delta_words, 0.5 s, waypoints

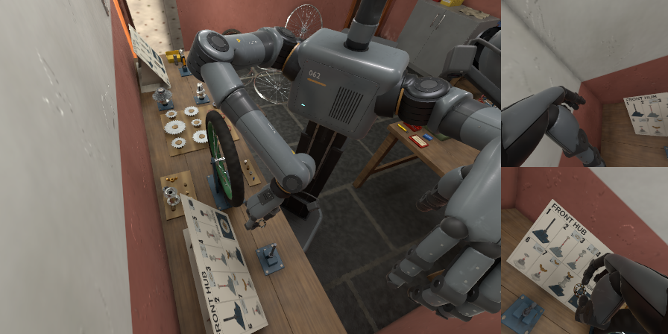R 59 635 289, 1 100 2, -92 2 -40, 10, tips 17 27 108, 25 63 109, 6 45 63, -14 43 57. L 211 251 95, 0 100 0, 56 0 83, 96, tips 17 13 122, 29 -106 123, 6 -107 125, -18 -107 121. Base. Camera 892, 4 79 62, 100 -5 0

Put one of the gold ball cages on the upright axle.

R right 50 down 76 near 31 tipnear 2 ccw 7 tipleft 1 close 10t501507497i499493496m500500501r500500500 L right 0 tipaway 0 B500500500
